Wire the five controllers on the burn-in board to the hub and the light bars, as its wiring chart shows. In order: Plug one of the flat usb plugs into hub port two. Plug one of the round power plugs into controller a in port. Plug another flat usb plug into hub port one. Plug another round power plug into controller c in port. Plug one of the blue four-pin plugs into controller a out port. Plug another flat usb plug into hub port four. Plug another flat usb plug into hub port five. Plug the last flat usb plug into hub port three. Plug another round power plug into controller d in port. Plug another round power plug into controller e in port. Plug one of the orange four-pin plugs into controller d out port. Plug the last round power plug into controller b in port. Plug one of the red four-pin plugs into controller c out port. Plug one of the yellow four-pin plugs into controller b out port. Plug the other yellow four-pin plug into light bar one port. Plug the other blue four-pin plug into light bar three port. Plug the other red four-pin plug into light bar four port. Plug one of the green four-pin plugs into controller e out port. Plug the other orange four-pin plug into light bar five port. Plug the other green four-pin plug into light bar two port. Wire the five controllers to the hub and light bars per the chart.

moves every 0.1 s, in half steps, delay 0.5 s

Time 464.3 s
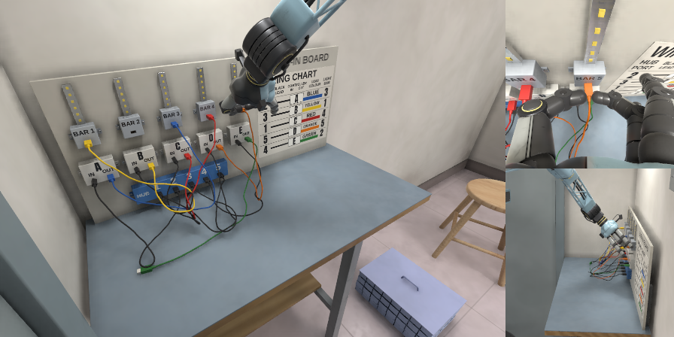C530 R492559441475567570591491541008t500483658i530595676m500513660r470595677e594435379

R500500500t500506496m500490495
Rt500499500m500499500
Rm500501500
Rt500499500
Rt500498500m500502500
Rt500496500m500504500
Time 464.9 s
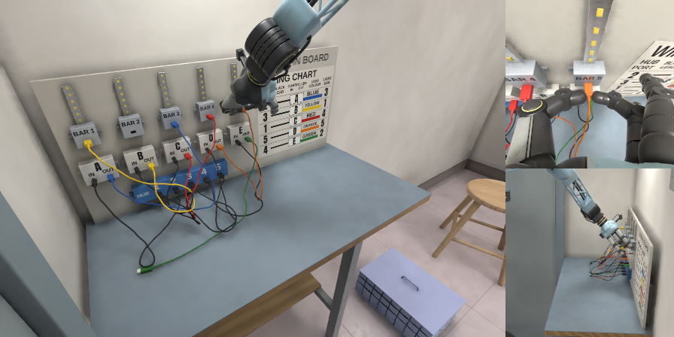C530 R492559441474567570590492542007t500483658i530595676m500513660r470595677e595435380

Rt500496500m500504500
Rt500498500i500515492r500515492
Rt500500499i500519489r500519489
Ri500519489m500501500r500519489
R504494496i500516489m500501500r500516489
R506488492i500512491r500512491
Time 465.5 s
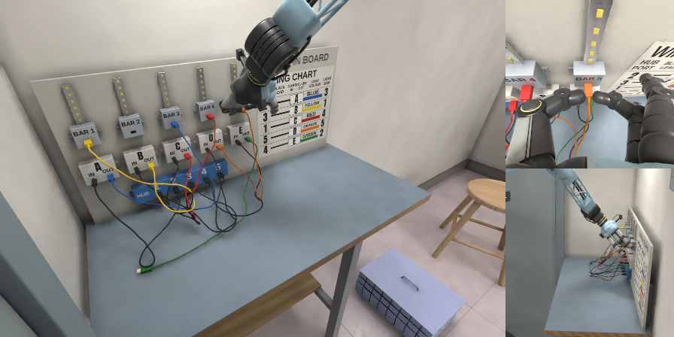C530 R492559441474567570590492542011t500480658i530595676m500515661r470595677e595435380

R508480486r500508493e512484496
R510476482i500504496e516482496
R514476476i500503497
R512476468t500500501i500503497r500503497
R510484452i500505496
